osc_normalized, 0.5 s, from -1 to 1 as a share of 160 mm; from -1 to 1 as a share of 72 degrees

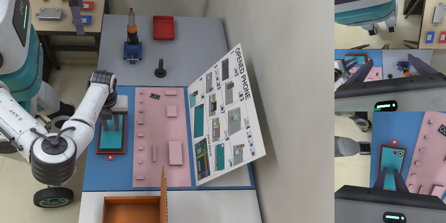R 354 -215 44, 0 0 -100, 99 -13 0, 29. L 292 90 285, 0 0 -100, 0 100 0, 128. Base. Camera 398 -758 981, 15 52 -84, 98 -17 7

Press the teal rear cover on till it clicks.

[0.002, 0.000, -0.091, 0.000, 0.000, 0.000, 0.55, 0.000, 0.000, 0.000, 0.000, 0.000, 0.000, -1.00, 0.000, 0.000, 0.000]
